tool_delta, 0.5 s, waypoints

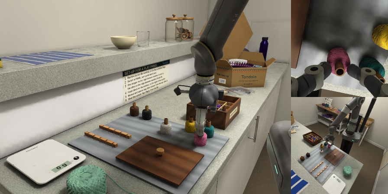R 202 367 745, 3 100 7, 35 -8 93, 24, tips 0 -25 176, 30 125 157, 0 23 178, -30 125 157. Base. Camera 442, 0 31 95, 100 1 0

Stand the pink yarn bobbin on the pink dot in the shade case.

R500500500500500500476t500510500m500492500r500500501 B500500500
